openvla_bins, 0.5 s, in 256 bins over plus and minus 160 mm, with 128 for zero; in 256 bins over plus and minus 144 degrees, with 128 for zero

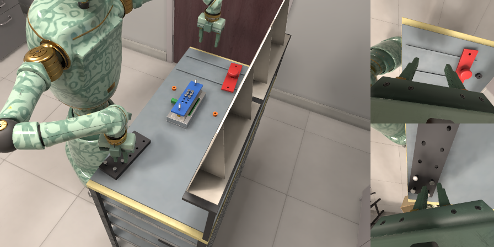R -221 120 1072, -5 63 77, 100 7 0, 24. L 107 -373 1418, -5 64 77, 90 36 -23, 65. Base. Camera 984, 4 -63 -77

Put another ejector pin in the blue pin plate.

128 137 139 128 128 128 55 128 128 128 128 128 128 152 128 128 128
